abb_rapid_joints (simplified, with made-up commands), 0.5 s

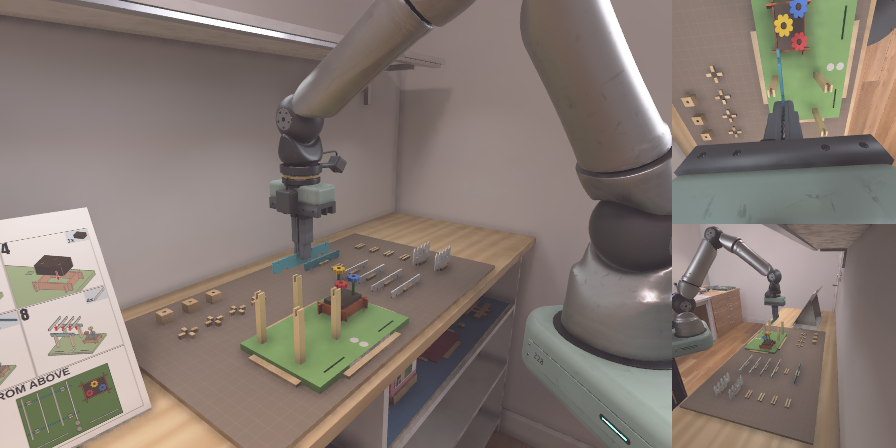R joints -9 30 -45 106 25 55 90, 475 -217 966, 0 0 -100, -67 74 0, 2. Torso joints 502. Base. Camera 521 447 1202, -15 -95 -27, -99 15 0
MoveAbsJ [-8.5,29.6,-45.0,106.2,25.2,54.6,89.9], v10, fine, tool0;
g_MoveTo 2.0;
Set_torso [501.8];
Set_base [0.0,0.0,0.0];

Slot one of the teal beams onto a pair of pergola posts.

MoveAbsJ [-12.8,30.7,-43.5,107.8,26.4,52.0,94.2], v100, fine, tool0;
g_MoveTo 0.3;
Set_base [0.1,0.2,0.0];
